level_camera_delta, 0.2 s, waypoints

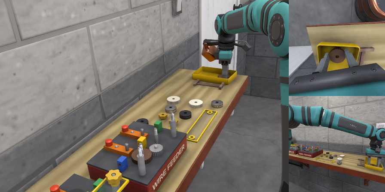R 315 450 1112, 0 100 0, -35 0 -94, 48. Camera 1350, -4 42 91, 100 9 0

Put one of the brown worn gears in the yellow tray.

R500501500500499500510
